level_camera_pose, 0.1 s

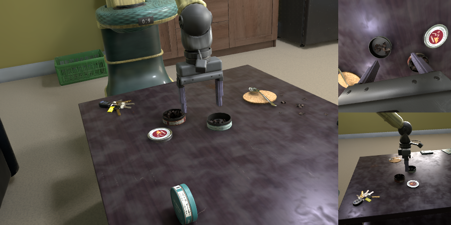R 48 364 777, 0 100 -2, -97 -1 -23, 88. Camera 419, -5 44 90, 99 11 0
R512591444500600498403499477088

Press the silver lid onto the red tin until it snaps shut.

R499591438500600498402499480088
